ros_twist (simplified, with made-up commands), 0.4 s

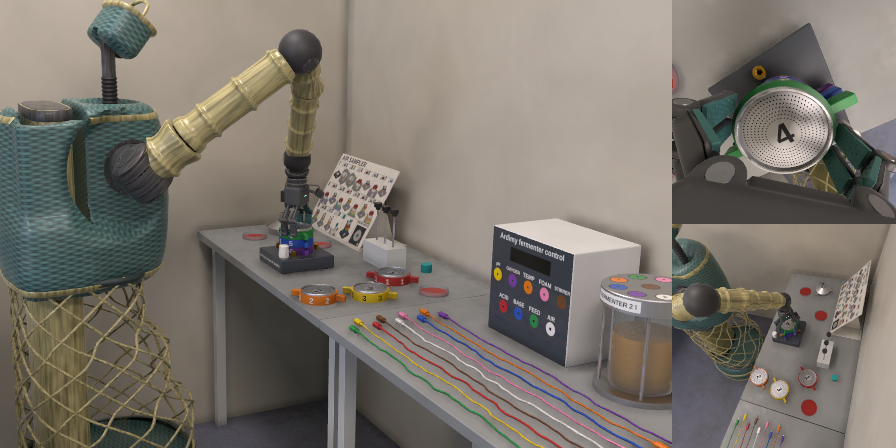R 603 -63 109, 0 1 -100, -75 -66 0, 112. Base. Camera -618 -2487 780, 48 85 -23, 87 -49 2

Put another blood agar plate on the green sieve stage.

twist: {linear: {x: 0.002, y: 0.027, z: 0.081}, angular: {x: 0.00, y: 0.00, z: 0.09}}
gripper: {position: 0.099}
cmd_vel: {linear: {x: 0.000, y: 0.000}, angular: {z: 0.000}}
